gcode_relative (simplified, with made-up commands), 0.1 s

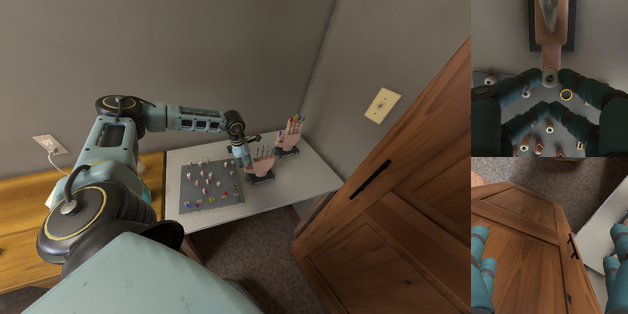R 397 -190 605, 0 0 -100, 0 100 0, 112, tips 19 -66 131, 19 66 131, -19 66 131, -19 -66 131. L 502 318 139, 19 -10 -98, -57 -82 -3, 12, tips 19 14 130, 19 -14 131, -19 -6 128, -19 6 128. Base. Head 39 46. Camera 115 51 652, 54 44 -71, 63 -78 0

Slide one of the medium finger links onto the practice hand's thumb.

T2 G91 G1 X-0.1 Y-0.7 Z-5.3 A0.0 B0.0 C0.0 S0.0
